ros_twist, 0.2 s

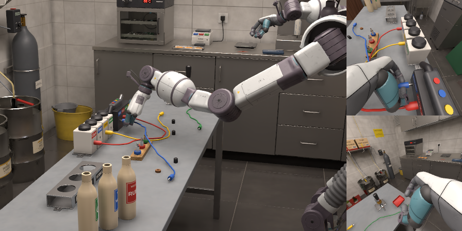R 590 -427 1187, 49 42 -76, 66 -75 1, 14, tips 24 34 133, 26 82 135, 9 54 93. L 963 269 839, 52 -14 -84, 36 -86 36, 4, tips 23 -40 133, 27 -72 135, 9 -57 78. Base. Camera -308 2312 1586, 43 -86 -28, -89 -45 1

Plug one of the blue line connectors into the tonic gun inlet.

right_twist: {linear: {x: 0.000, y: 0.000, z: 0.000}, angular: {x: 0.00, y: 0.00, z: 0.00}}
right_gripper: {position: 0.014}
right_thumb: {thumb_x: 0.000, thumb_y: 0.000, thumb_z: 0.000}
right_index: {index_x: 0.000, index_y: 0.000, index_z: 0.000}
right_middle: {middle_x: 0.000, middle_y: 0.000, middle_z: 0.000}
left_twist: {linear: {x: 0.009, y: 0.004, z: 0.000}, angular: {x: 0.00, y: 0.00, z: 0.00}}
left_gripper: {position: 0.000}
left_thumb: {thumb_x: -0.003, thumb_y: -0.015, thumb_z: -0.008}
left_index: {index_x: 0.006, index_y: 0.015, index_z: -0.012}
left_middle: {middle_x: 0.000, middle_y: 0.002, middle_z: 0.005}
cmd_vel: {linear: {x: 0.000, y: 0.000}, angular: {z: 0.00}}
